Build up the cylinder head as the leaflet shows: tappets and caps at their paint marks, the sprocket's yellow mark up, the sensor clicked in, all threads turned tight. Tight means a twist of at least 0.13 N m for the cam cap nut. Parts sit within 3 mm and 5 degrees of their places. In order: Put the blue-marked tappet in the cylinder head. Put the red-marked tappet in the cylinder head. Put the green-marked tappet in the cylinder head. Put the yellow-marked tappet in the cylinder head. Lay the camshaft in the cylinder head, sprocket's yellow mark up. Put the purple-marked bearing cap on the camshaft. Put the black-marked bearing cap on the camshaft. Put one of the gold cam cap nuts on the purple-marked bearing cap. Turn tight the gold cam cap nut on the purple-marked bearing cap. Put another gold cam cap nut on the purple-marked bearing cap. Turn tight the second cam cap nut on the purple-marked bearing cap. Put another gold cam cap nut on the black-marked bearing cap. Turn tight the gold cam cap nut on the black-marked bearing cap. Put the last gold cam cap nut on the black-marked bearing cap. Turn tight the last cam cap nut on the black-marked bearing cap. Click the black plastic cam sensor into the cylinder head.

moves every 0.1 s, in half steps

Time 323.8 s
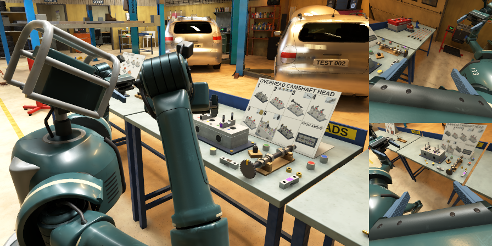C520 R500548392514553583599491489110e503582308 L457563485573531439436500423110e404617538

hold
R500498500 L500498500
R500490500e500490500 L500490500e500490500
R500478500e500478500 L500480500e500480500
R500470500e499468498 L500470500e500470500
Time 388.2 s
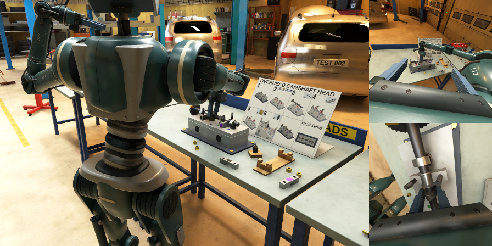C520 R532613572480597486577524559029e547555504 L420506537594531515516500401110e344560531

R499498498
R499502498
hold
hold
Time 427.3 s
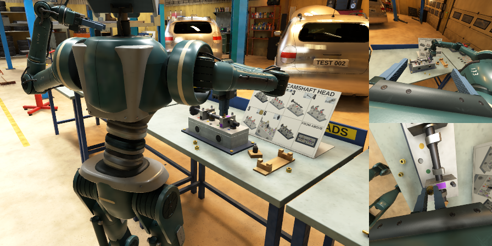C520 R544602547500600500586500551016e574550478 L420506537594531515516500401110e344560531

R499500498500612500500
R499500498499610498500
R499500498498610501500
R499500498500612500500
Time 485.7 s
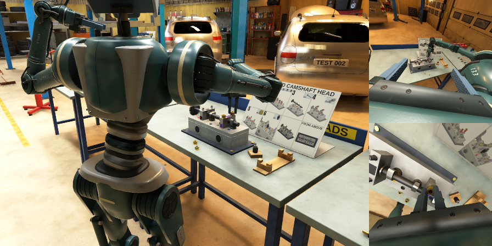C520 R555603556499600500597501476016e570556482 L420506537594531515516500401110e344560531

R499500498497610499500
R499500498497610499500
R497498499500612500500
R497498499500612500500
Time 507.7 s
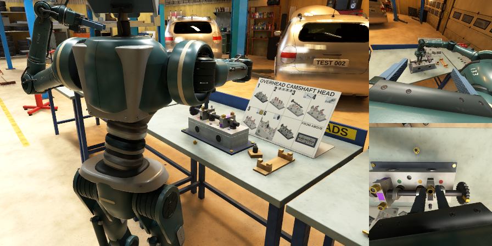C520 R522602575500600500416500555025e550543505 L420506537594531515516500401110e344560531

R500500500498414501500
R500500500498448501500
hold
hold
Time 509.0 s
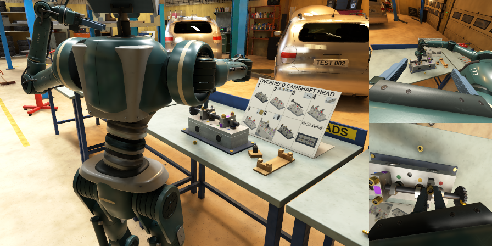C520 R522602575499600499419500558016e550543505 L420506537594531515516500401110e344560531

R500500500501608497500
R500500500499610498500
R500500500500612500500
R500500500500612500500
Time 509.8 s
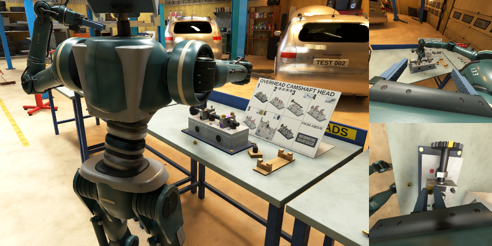C520 R522602575500600499565501576016e550546505 L420506537594531515516500401110e344560531

R500500500500610500500
R500500500500612500500
R500500500500612500500
R500500500500612500500
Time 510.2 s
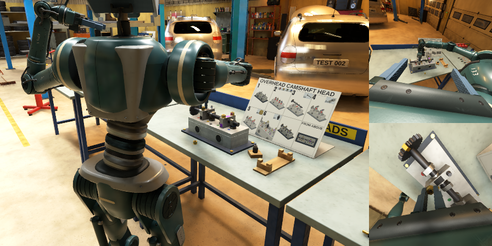C520 R522602575499600499600501503016e550547505 L420506537594531515516500401110e344560531

R498500501499612498500
R498498501499612498500
R498498501500610500500
R498498501500610500500
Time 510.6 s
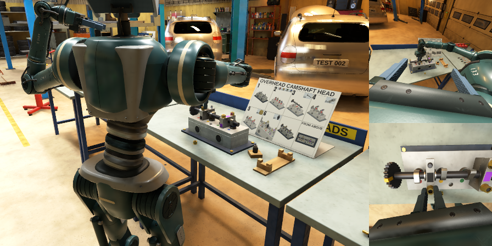C520 R522602575499600499569500428016e550548505 L420506537594531515516500401110e344560531

R498498501500612500500
R498498501500612500500
R498498501499612498500
R498498501499612498500
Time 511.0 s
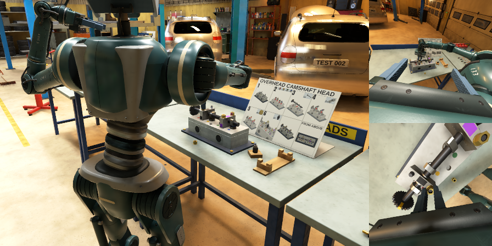C520 R522602575500600499493499400016e549549505 L420506537594531515516500401110e344560531

R498498501500606500500
R498498501500596500500
R498498501500570500510
R498498501500534500509
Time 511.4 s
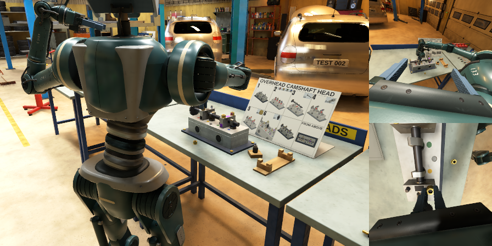C520 R522602575499600499432499427020e549550505 L420506537594531515516500401110e344560531

hold
hold
R502502499500480500500
R500500500500446500500
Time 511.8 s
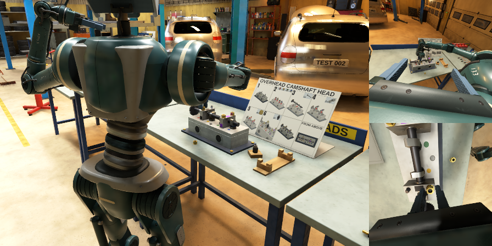C520 R522602575499600499433499426025e549550505 L420506537594531515516500401110e344560531

R500500500500416500500
R500500500500398500500
R500500500501392502500
R500500500501390502500
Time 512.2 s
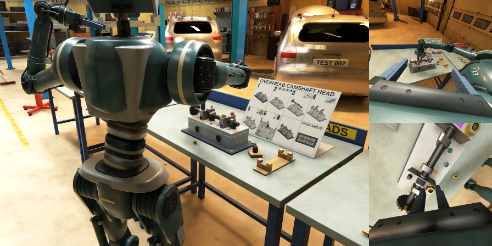C520 R522602575499600499497499400025e549549505 L420506537594531515516500401110e344560531

R502500499500388500500
R500500500500388500500
R500500500500388500500
R500500500500388500500
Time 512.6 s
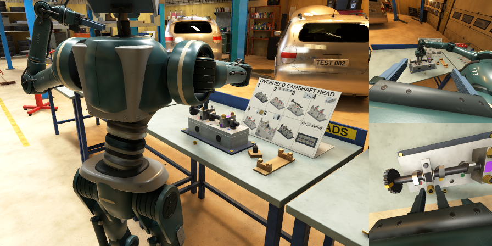C520 R522602575500600499565500424025e549547505 L420506537594531515516500401110e344560531

R500500500501390502500
R500500500501390502500
R500500500500388500500
R500500500500388500500
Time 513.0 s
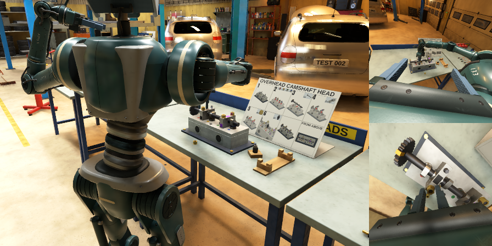C520 R522602575500600499600500507025e550546505 L420506537594531515516500401110e344560531

R500500500500388500500
R502500499500388500500
R500500500501388502500
R500500500501390502500
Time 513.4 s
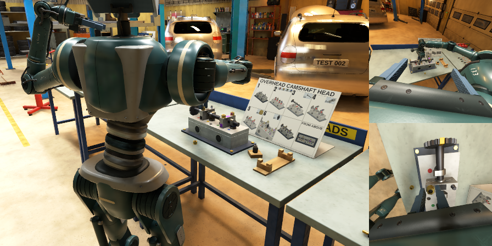C520 R522602575500600500562501579025e550545505 L420506537594531515516500401110e344560531

R500500500500390500500
R500500500500388500500
R498500501500388500500
R500500500500388500500
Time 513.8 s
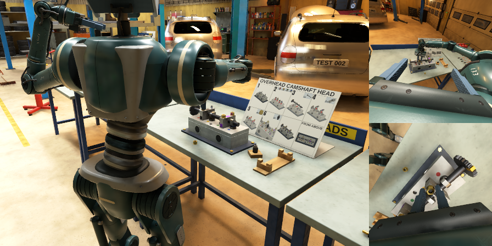C520 R522602575500600500484500599025e550544505 L420506537594531515516500401110e344560531

R500500500498388501500
R500500500498388501500
R500500500500394500500
R500500500501404502500
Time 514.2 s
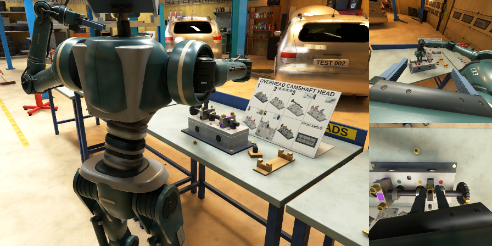C520 R522602575500600499417500555025e550543505 L420506537594531515516500401110e344560531

R502500499501430502500
R500500500500468500500
R500500500
hold
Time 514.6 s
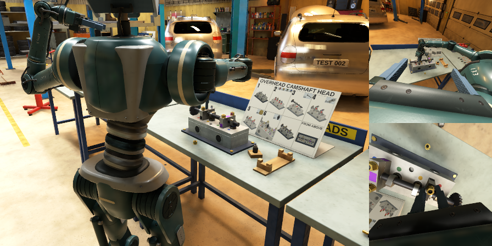C520 R522602575499600499404500526025e550543505 L420506537594531515516500401110e344560531

R500500500500500500500
hold
hold
R500500500500500500484
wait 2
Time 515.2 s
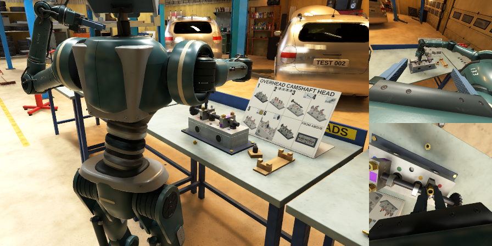C520 R522602575499600499403500526017e550543505 L420506537594531515516500401110e344560531

hold
R500500500500520500500
R500500500500554500500
R500500500500584500500
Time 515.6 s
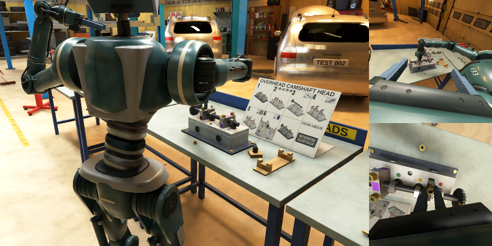C520 R522602575499600499410500544016e550543505 L420506537594531515516500401110e344560531

R500500500500600500500
R500500500499608498500
R500500500499612498500
R500500500499612498500e500510496
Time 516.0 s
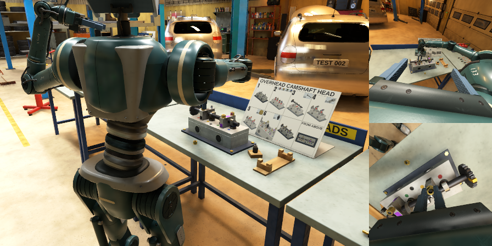C520 R522602575499600499477501597016e550544505 L420506537594531515516500401110e344560531

R500500500500610500500
R500500500500612500500
R500500500499612498500
R500500500499612498500
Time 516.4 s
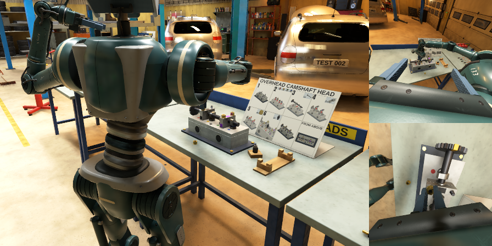C520 R522602575499600499557501582016e550545505 L420506537594531515516500401110e344560531

R500500500499612498500
R500500500500612500500
R500500500500612500500
R500500500499612498500
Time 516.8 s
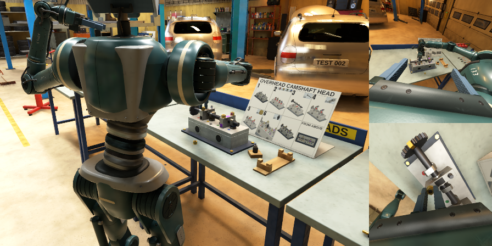C520 R522602575499600499599501513016e550546505 L420506537594531515516500401110e344560531

R499500498499610498500
R499500498500610500500
R499500498500612500500
R497500499499612498500
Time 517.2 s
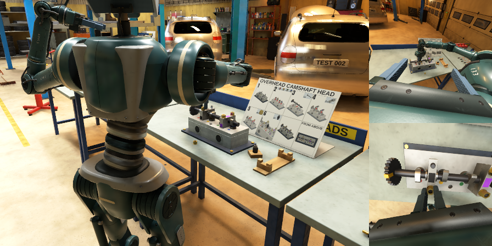C520 R522602575499600499576500435016e550547505 L420506537594531515516500401110e344560531

R498500501499612498500
R498500501500612500500
R498498501500612500500
R498498501500610500500
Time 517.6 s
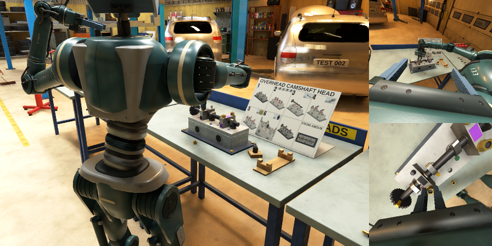C520 R522602575500600499514499401016e549548505 L420506537594531515516500401110e344560531

R498498501500612500500
R498498501500606500500e496514500
R498498501500596500500
R498498501500570500510
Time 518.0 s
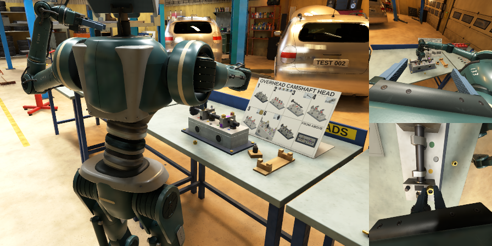C520 R522602574499600499435499424016e549551504 L420506537594531515516500401110e344560531

R498498501500532500509
hold
hold
R500500500500480500500
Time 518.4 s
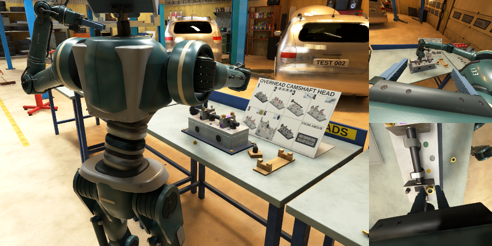C520 R522602575499600499431499428025e549551504 L420506537594531515516500401110e344560531

R500500500500446500500
R500500500500416500500
R500502500500400500500
R502502499500392500500
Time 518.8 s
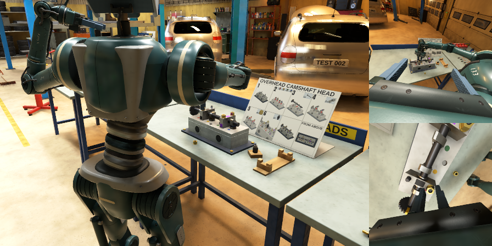C520 R522602575500600499487499401025e549550505 L420506537594531515516500401110e344560531

R502500499500390500500
R500498500501388502500
R500500500501388502500
R500500500500388500500
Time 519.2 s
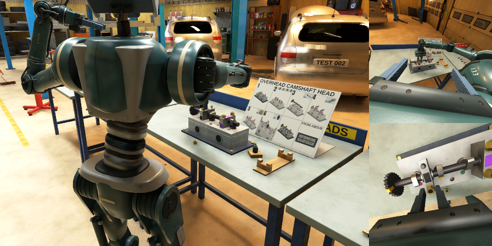C520 R522602575499600499565500424025e550548505 L420506537594531515516500401110e344560531

R500500500500388500500
R500500500500388500500
R500500500500388500500
R500500500500388500500
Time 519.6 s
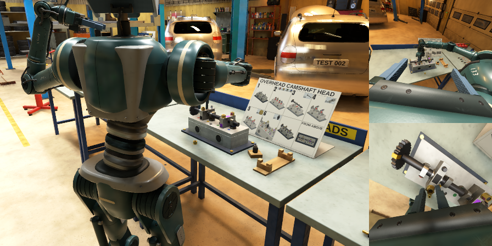C520 R522602575500600499600500497025e550547505 L420506537594531515516500401110e344560531

R500500500501390502500
R500500500501390502500
R500500500500388500500
R500500500500388500500
